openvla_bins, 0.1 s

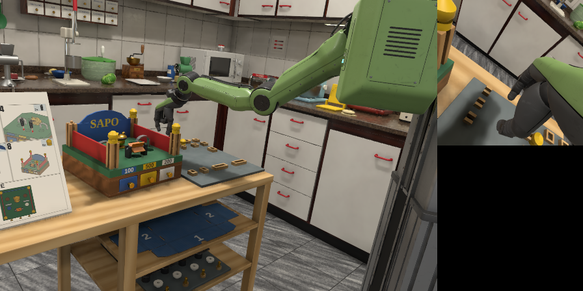R -210 -60 1300, -11 95 29, -72 -28 63, 23, tips 15 20 124, 15 72 125, 7 43 74, -10 40 66. Base. Camera 1225, 12 -95 -28

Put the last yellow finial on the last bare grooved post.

131 131 132 129 129 128 48 127 121 129 127 134 129 128 128 130 128 128 130 128 128 128
